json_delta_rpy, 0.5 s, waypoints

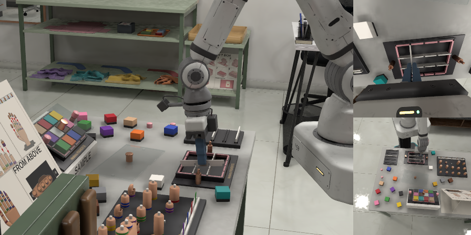R 440 8 33, -13 4 -99, -36 -93 1, 2. Camera 744 1344 606, -16 -93 -32, -99 16 3

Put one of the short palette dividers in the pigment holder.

{"arm": {"position": {"x": 0.1, "y": 0.2, "z": -10.6}, "rotation": {"roll": -0.1, "pitch": -0.5, "yaw": 0.3}, "grip": 0.00}}
